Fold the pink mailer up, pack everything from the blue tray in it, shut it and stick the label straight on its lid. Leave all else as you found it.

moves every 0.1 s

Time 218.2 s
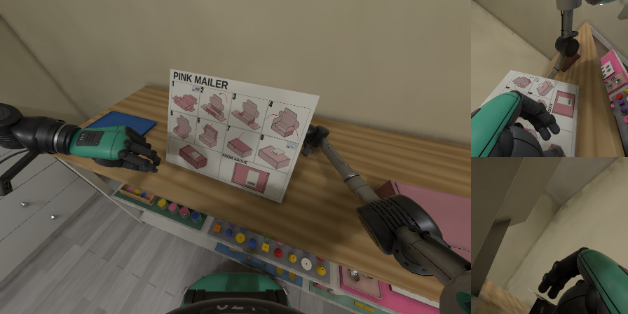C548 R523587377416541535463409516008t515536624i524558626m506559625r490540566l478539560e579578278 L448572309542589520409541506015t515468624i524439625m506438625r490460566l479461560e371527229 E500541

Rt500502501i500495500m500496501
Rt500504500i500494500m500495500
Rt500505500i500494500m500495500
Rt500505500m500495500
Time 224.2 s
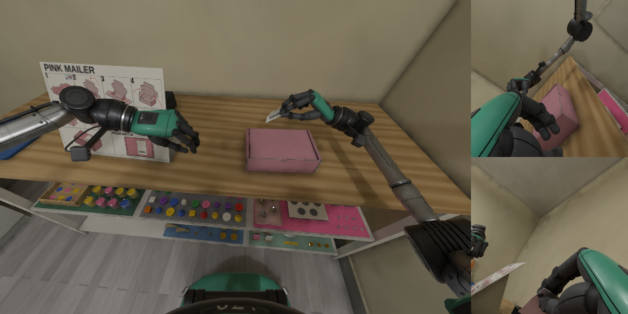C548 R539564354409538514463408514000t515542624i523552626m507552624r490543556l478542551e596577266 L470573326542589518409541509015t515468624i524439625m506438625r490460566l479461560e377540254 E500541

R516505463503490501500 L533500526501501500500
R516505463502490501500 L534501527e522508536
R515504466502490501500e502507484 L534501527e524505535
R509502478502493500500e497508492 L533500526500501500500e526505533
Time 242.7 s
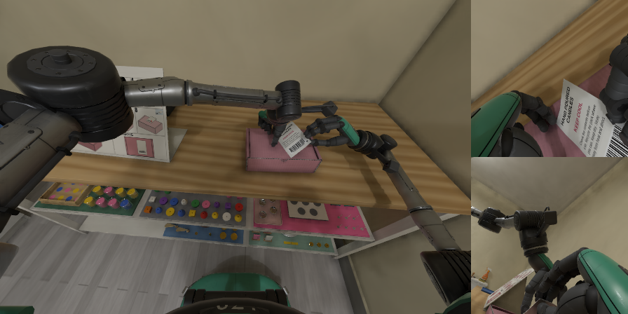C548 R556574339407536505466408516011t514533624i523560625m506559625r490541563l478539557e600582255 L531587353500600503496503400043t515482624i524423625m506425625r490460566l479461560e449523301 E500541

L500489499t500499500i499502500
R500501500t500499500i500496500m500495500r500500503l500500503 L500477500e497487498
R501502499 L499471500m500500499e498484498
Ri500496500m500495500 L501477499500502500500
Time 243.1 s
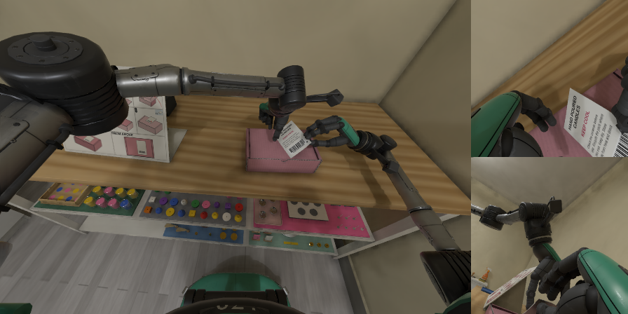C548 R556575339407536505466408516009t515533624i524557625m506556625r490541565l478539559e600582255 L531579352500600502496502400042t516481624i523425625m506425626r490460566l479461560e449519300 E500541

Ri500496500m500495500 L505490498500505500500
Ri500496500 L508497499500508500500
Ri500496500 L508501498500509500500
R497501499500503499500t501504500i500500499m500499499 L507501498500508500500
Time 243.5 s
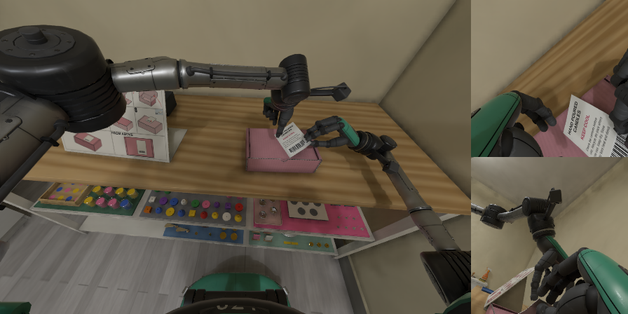C548 R556575339407536505466408516005t515532624i524553625m506551626r490541566l478539560e600582255 L534577352500600502486502401042t515481624i523425625m506424625r490460566l479461560e449518300 E500541

R492502498499508498500t501509498i499498499m500497498r500500498l501500498e497510484
R489502497498511497500t501510498r500500497e495514477
R488502496499512497500t501508497i499497499m500496498l501501497e497511474
R488503497499513497500t500507498i499496499r500500497
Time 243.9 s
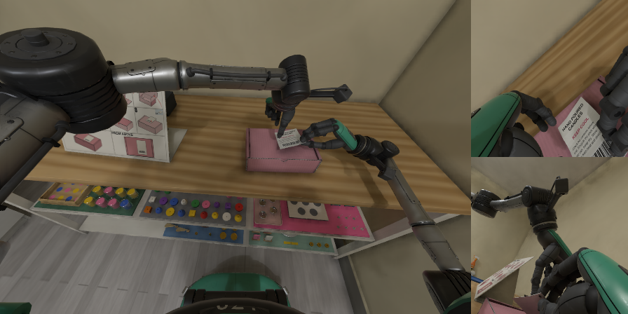C548 R552576339410540517465409523000t516538623i523552625m506550624r490541563l479539557e599586246 L535577351500600502482502402042t515481624i523425625m506424625r490460566l479461560e449519300 E500541

R488504497497513496500t501509497i499495498m499495498r500500497l501500498
R489508498494510496500t501511496i499494498m499494497l500500498
R491510499491506496500r500500497l500500498
R493511500491503496500t501512496i499494498m500494497l500500498
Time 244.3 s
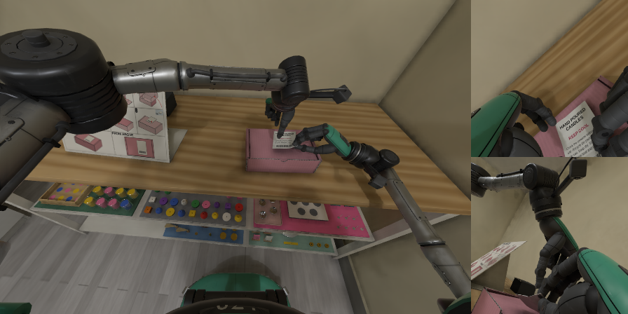C548 R548580338416547526463414536000t515538623i523551625m506549624r490541560l479540555e600587238 L535577352500600502482502402042t515481624i523425625m506424625r490460566l479461560e449519300 E500541

R496509500494502497500r500501497l500501498
R499507500497501498500t501513495m500493497l500501498
R500503500498500499500t501514495i499493497r500501498l500501498
Rr499501498
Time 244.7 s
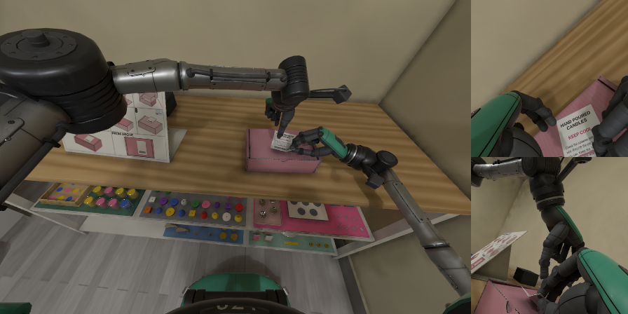C548 R547583338418551524461418542000t516539623i523550625m507548624r490541558l479541552e601586237 L535577352500600502482502402042t515481624i523425625m506424625r490460566l479461560e449519300 E500541

Ri498493497m498492496l500501499
Rt501515494r499501499l500501499
Rr500501499
R500500500500499500500t501516494
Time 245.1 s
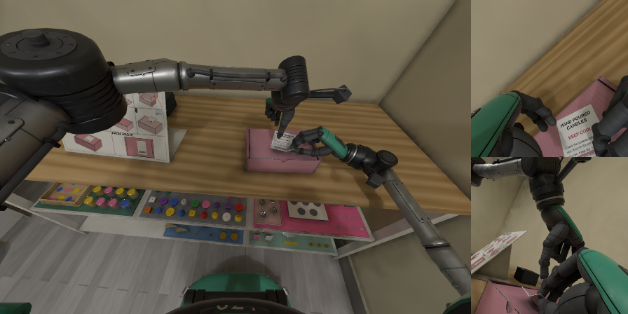C548 R547583338418551524461418542000t516539623i523550625m506548625r490542556l478542551e602586237 L535577352500600502482502402042t515481624i523425625m506424625r490460566l479461560e449519300 E500541

R500497502500495500500i498492497
R501493504500491500500t501517494
R501493506500487500500i498491496m500491495
R501496506500485500500t502518493
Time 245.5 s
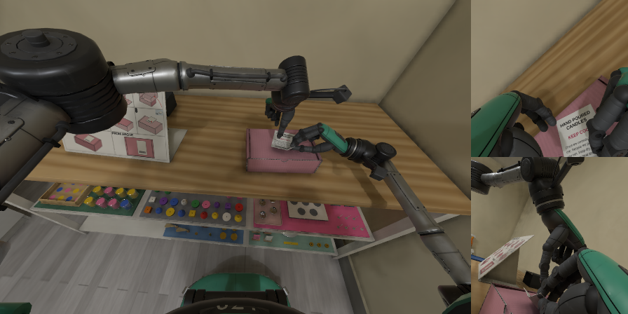C548 R547581339415551514456418537000t516539624i523551625m506548624r490543556l478542551e601584244 L535577351500600502482502402042t515481624i523425625m506424625r490460566l479461560e449519300 E500541

R501499506500486500500i498490496
R501502505500487500500
R501505503501492499500
R500506501e501497505
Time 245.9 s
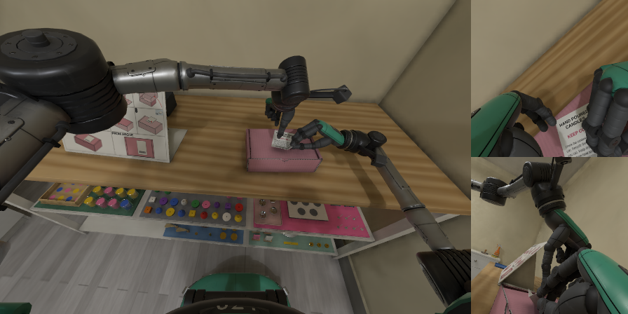C548 R547582341414551499450418528000t517539624i524552626m508547624r490543556l478542551e599582255 L535577351500600502482502402042t515481624i523425625m506424625r490460566l479461560e449519300 E500541

R500504499500500500500
hold
R499502501
hold
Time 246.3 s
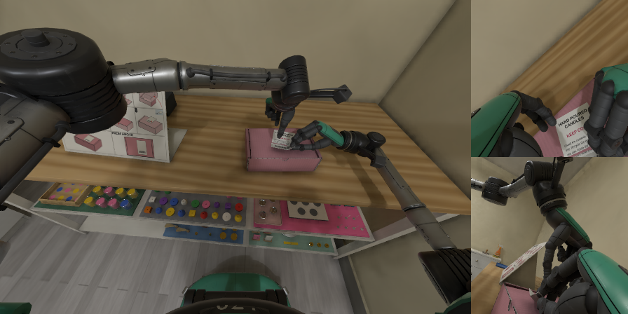C548 R548583341414551499451418528000t517539623i524551625m508547624r490543556l478542551e599582255 L535577351500600502482502402042t515481624i523425625m506424625r490460566l479461560e449519301 E500541

R499501500
R499498499
R499494498
R500491497t499518493i497489495m498493497
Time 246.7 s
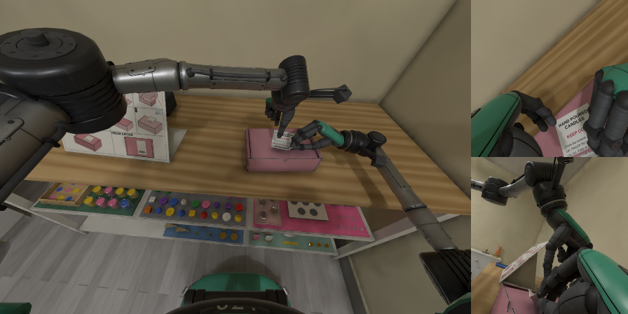C548 R547582340414551499450418529000t517539624i524551625m507547624r490543556l478542551e600582255 L535577351500600502482502402042t515481624i523425625m506424625r490460566l479461560e449519300 E500541

R501489496
R501491496
R501493497
R501495498
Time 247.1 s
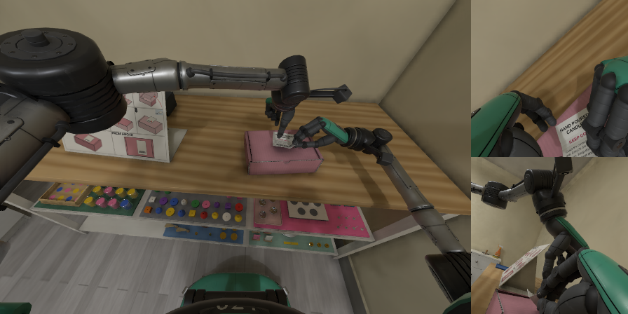C548 R548578339414552499450418528000t516538624i523550625m507547625r490543556l478542551e601581254 L535577351500600502482502402042t515481624i523425625m506424625r490460566l479461560e449519300 E500541

R500498499
hold
hold
hold
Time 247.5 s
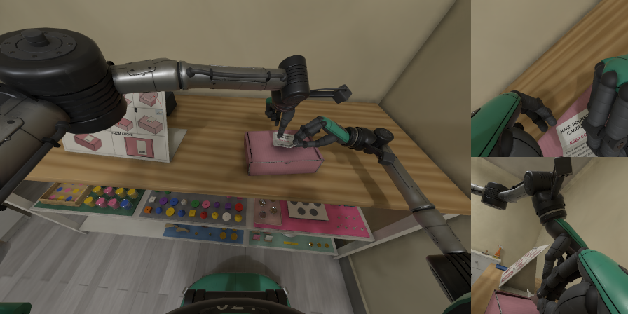C548 R548578339414551499450418528000t516538624i523550625m507547625r490543556l478542551e601581253 L535577351500600502482502402042t515481624i523425625m506424625r490460566l479461560e449519300 E500541

hold
R500499499
R500498498
hold
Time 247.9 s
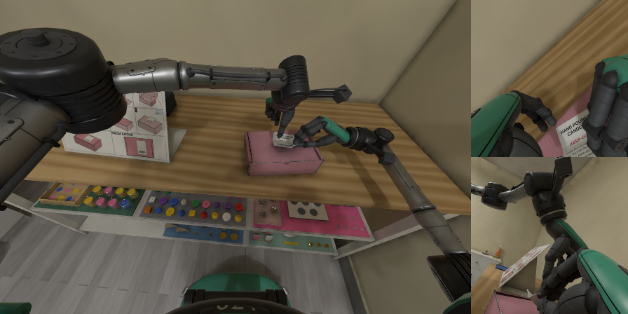C548 R548577338414551499450418528000t516538624i523550625m507547625r490543556l478542551e601581253 L535577351500600502482502402042t515481624i523425625m506424625r490460566l479461560e449519300 E500541

hold
hold
L490502496500494500500
L480504493500488500500
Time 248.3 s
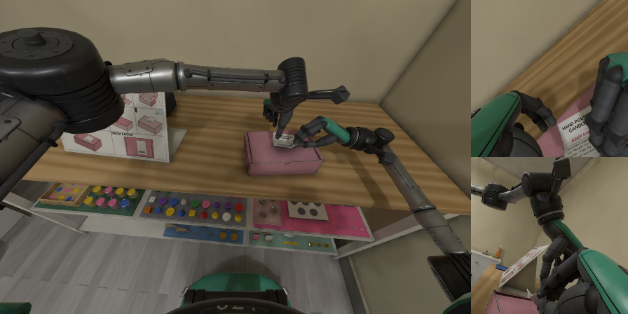C548 R548577338414551499450418528000t516538624i523550625m507547625r490543556l478542551e601581253 L532578350500600502488502401042t515481624i523425625m506424625r490460566l479461560e448519300 E500541

L476505493500486500500
L476507493500487500500e489498500
L479513494500491500500e488501500
L482518497499495500500e488504500
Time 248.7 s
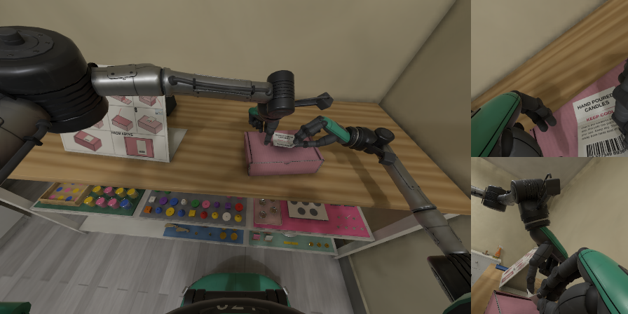C548 R548577338414551499450418528000t516538624i523550625m507547625r490543556l478542551e601581253 L522582348500600502504502400042t515481624i523425625m506424625r490460566l479461560e442519300 E500541

L490516499
R500500500500501500500 L496512499
R501498502500506500500 L500509499
R503495505500511500500 L500507500
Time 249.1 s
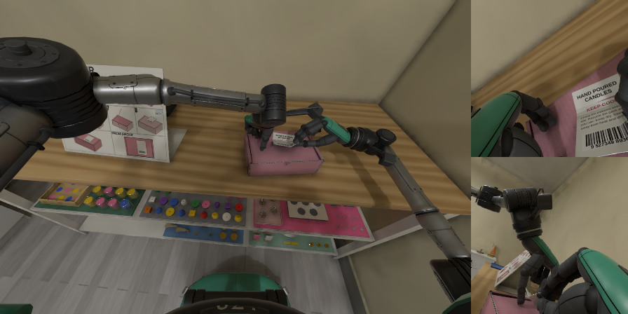C548 R548577339414551504452418531000t517538624i523550625m508547625r490543556l478542551e602581252 L521587348500600502505502400041t515481624i523425625m506425625r490460566l479461560e440521301 E500541

R503494506500513500500
R503493507500513500500 Li501500500
R502492508500508500500i498490496m497492495
R501492506500503500500 Lt499500500
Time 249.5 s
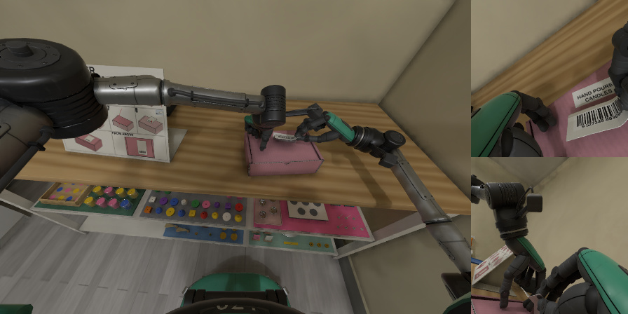C548 R549573343416552516457418538000t515538624i524549625m504547625r490543556l478542551e603582247 L521587348500600502506502400042t516482624i524425625m506425625r490460566l479461560e440521301 E500541

R501491505 Lm500500501
R501489504i497493497m503494496 L500503499t499500500m500500501
R502488503 Li500499501
R502488503e505494504 Li500498501
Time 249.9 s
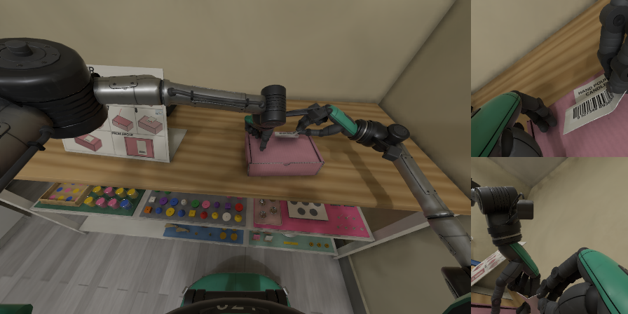C548 R550569344416551516457418538000t516539624i524550625m507548625r490543556l478542551e604581249 L521587348500600502505502400041t515482624i524426625m506425625r490460566l479461560e440521301 E500541

R501491504t500517493i497491496m499491495 Lm500499501
R501491505 L500504500i500498500
R501490505
R501491504
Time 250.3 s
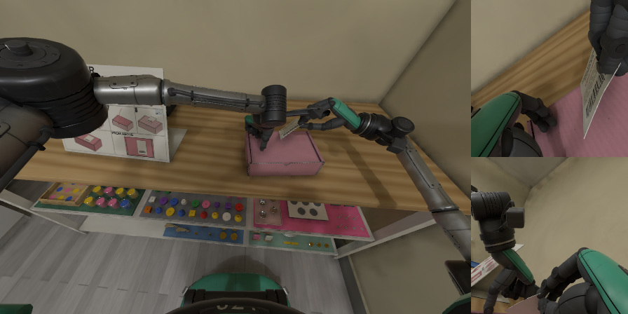C548 R550565346416552516457418538000t515539624i523550625m506548625r490543556l478542551e605579251 L521587348500600503505503400041t515482624i524426625m506426625r490460566l479461560e440521301 E500541

R501491504 Li500497500
R501492504 Lt501500500
R500495503 Lm500498501
Lt501499500
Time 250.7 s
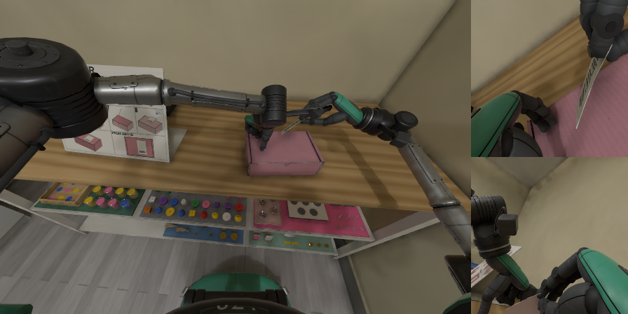C548 R550562347416552516457418538000t515539624i523550625m506548625r490543556l478542551e605578253 L521587348500600502505502400042t515482624i524424625m506426625r490460566l479461560e440521301 E500541

hold
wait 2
R500500501
R500500502
Lm500498501
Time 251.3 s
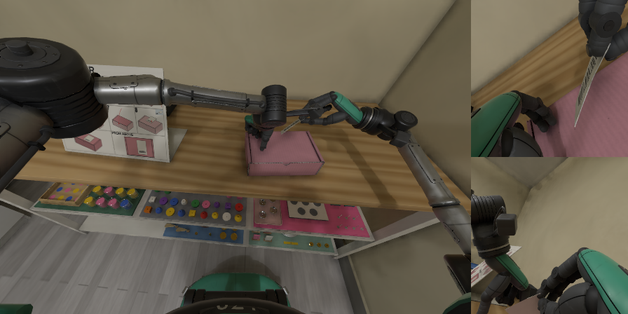C548 R550562347416551516457418538000t515539624i523550625m506548625r490543556l478542551e605578253 L521587348500600502505502400042t515482624i524424625m506425625r490460566l479461560e440521301 E500541

R500501501 Li499500500
hold
Lm500497501
R500500500500499500500m499490494
R496499498500495500500 Li500501501
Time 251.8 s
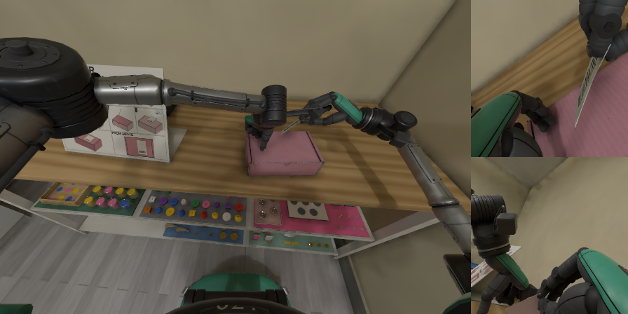C548 R550562347416551516457418538000t515539624i523550625m506548625r490543556l478542551e605578253 L521587348500600502505502400042t515481624i523424625m506425625r490460566l479461560e440521301 E500541

R491498496500490500500
R489499495500488500500
R489501495500488500500 Li501501500
R493506493500491500500
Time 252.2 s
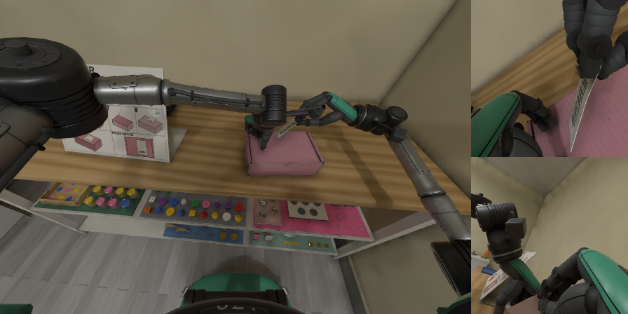C548 R546562344414551502452418530000t515539624i523550625m504548625r490543556l478542551e602577259 L521587348500600503506503400042t515481624i523425626m506424626r490460566l479461560e440521301 E500541

R498510491499495500500
R502513491
R503514492500499500500
R504515492
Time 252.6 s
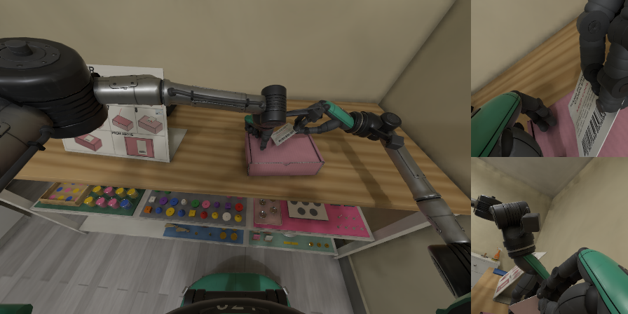C548 R546567340414551498450418528000t515539624i523550625m504548625r490543556l478542551e602579257 L521587348500600503506503400042t515481624i524425626m506424625r490460566l479461560e440521301 E500541

R504515493e503501491 Li501501499
R503513495
R503511497t500516494i497490495m501491495
R502511497 Lt500501500i500499500m500499501
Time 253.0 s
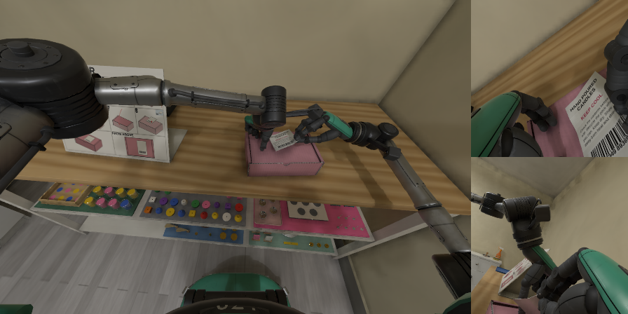C548 R547573338414551498450418528000t515539624i523550625m505548625r490543556l478542551e603580254 L521588348500600503505503400041t515481624i525426625m506424625r490460566l479461560e440521301 E500541

R502510498
R501506499 Li499499501
hold
hold
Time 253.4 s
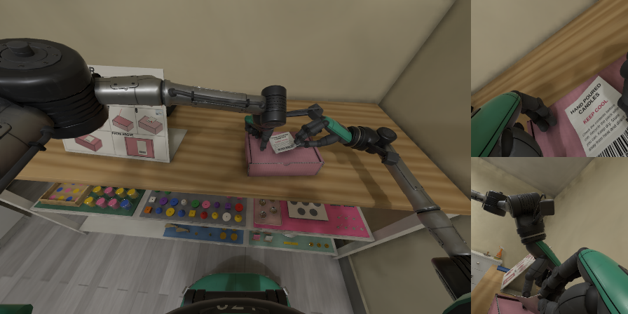C548 R548576337414551498450418528000t515538624i522549625m508548625r490543556l478542551e602580253 L521587348500600503505503400042t515482624i524425626m506424625r490460566l479461560e440521301 E500541

hold
R500505499
R501510498t500517493m497490494
R501512498
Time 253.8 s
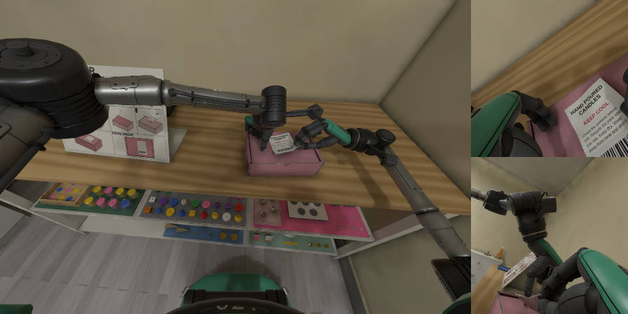C548 R548578337414551498450418528000t515538624i522549625m508548625r490543556l478542551e602581252 L521587348500600503505503400042t515482624i524425626m506424625r490460566l479461560e440521301 E500541

R501511499 Li500500499
R501510499
R500509499
hold
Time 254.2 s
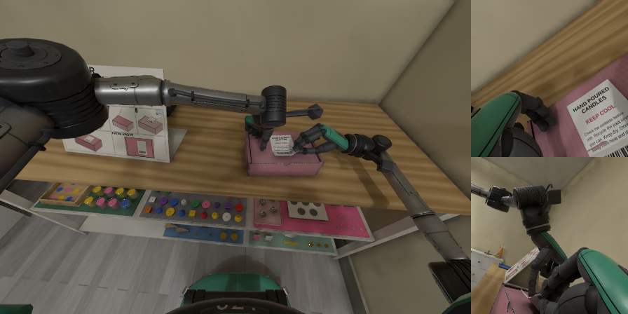C548 R548582336414551498450418528000t515538624i522549625m507548625r490543556l478542551e601582251 L521587348500600503505503400042t515482624i524425625m506424625r490460566l479461560e440521301 E500541

R500502500 Li500500501m500500501
Lt500499500
hold
L500503499
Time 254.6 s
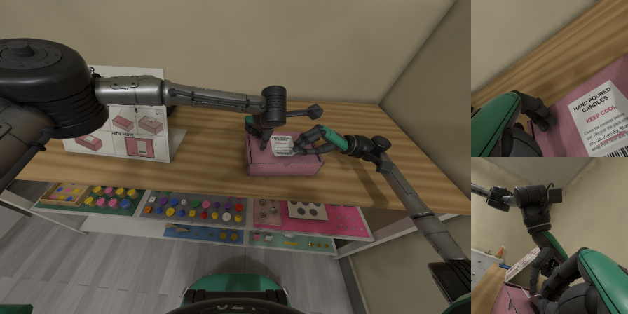C548 R549583336414551498450418528000t515538624i522549624m507548625r490543556l478542551e601582251 L521587348500600503505503400042t515481624i524425626m506425625r490460566l479461560e440521301 E500541

L500497499499500500500
L501491500499501500500i500502500m500501500
L510487502500506500500t500499500m500502499
L521487502500511500500t500498500i500502500m500503499
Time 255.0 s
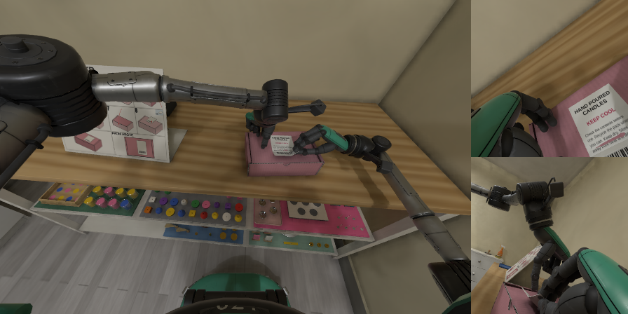C548 R549583336414551498450418528000t515538624i522549624m507548625r490543556l478542551e601582251 L522584348500600502502502400040t515481624i524426626m506425626r490460566l479461560e441520301 E500541

L527492502500514500500t500495499i500503499m500503499
L527498502500515500500t500498500i500502500m500502500
L526504501500514500500t500496500i500503500m500502500e514503500
L523508501500512500500t500491499i499505499m500504499r500500497l500500498
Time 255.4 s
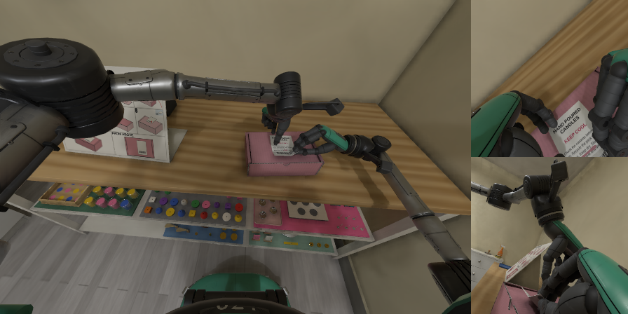C548 R549583336414551498450418528000t515538624i522549624m507547625r490543556l478542551e601582251 L534583349500600502480502402034t516478624i524429625m506428625r490460566l479461560e447521301 E500541

Rt501517493i499491496 L513510501500507499500t499501500i500499500m500500501r500500499l501500500
L504510500i500498500m500499500r500500501
L500508500r500500502l500500501
Ri498493497m498490494 L500507500r500500501
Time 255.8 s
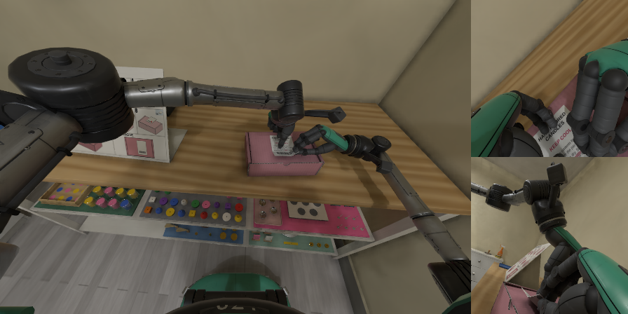C548 R549583336414551498450418528000t516538624i524549624m507547625r490543556l478542551e601582251 L538587349501600502474502403034t515478624i524429625m506428625r490460566l479461559e449524301 E500541

L500507500
L499507500
L499508500m500499501
Rt500513496i499495498m499492496 Lt501500501
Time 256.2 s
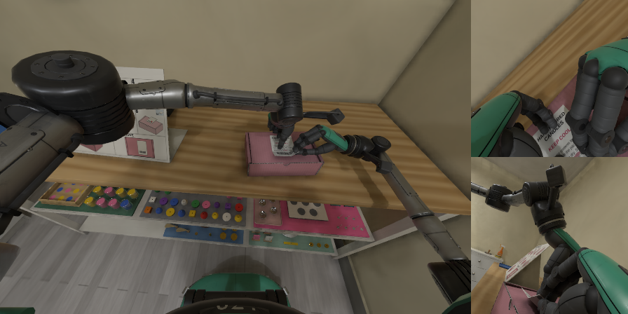C548 R549583336414552498450418528000t515538624i523549625m507547625r490543556l478542551e601582251 L538588349501600502474502403035t514478624i523429625m506429625r490460566l478461560e449524301 E500541

R500499501t500504499i500498500m499497499 Li500499501
R500498501t500499500i500501500m500501500
R500498501i500502500 L499508500500500501500
R500498501t500502499i500500499m500499499 Li501498500
